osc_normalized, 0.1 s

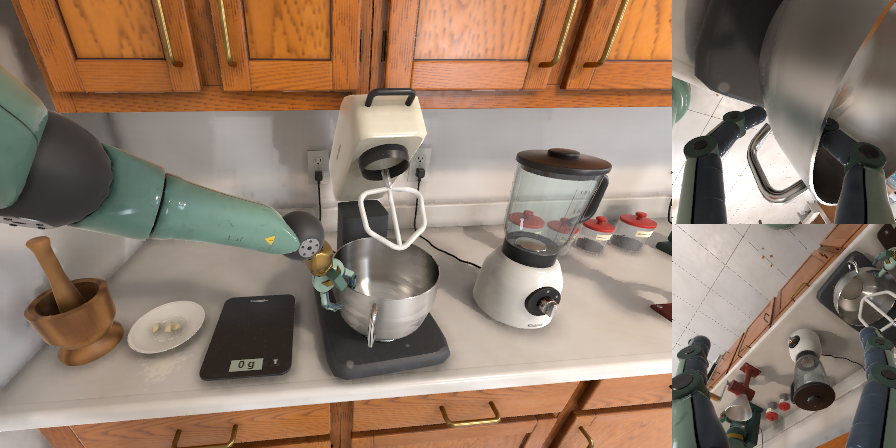R 359 5 642, 0 0 -100, 0 100 0, 83, tips 0 -50 96, 0 49 97. L 408 299 164, 46 -10 -88, 87 -15 47, 20, tips 0 15 96, 0 -15 97. Camera 100 61 507, 68 57 -46, 64 -77 0

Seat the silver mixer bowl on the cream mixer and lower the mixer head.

[0.000, 0.000, 0.000, 0.000, 0.000, 0.000, -1.00, 0.000, 0.000, 0.000, 0.000, 0.000, 0.000, 0.000, 0.000, 0.058, 0.000, 0.000, 0.000, 0.18, 0.000, 0.025, 0.000, 0.000, -0.024, 0.000]
